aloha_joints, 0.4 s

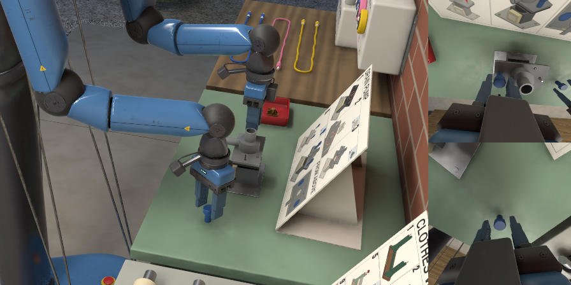R joints -17 6 83 0 -88 -40, 453 -104 881, 0 0 -100, 83 -55 0, 44. L joints -10 10 94 0 -103 10, 490 145 971, 0 0 -100, 0 -100 0, 33. Torso joints 845. Base. Camera 684 -1128 1717, -19 82 -53, 96 27 8
[-0.170, 0.168, 1.636, 0.002, -1.799, 0.167, 0.35, -0.290, 0.097, 1.441, 0.000, -1.536, -0.695, 0.47, 0.845, 0.000, 0.000, 0.000]

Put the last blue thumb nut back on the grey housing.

[-0.172, 0.170, 1.632, -0.003, -1.799, 1.131, 0.35, -0.290, 0.097, 1.441, 0.001, -1.536, -0.695, 0.47, 0.845, 0.000, 0.000, 0.000]
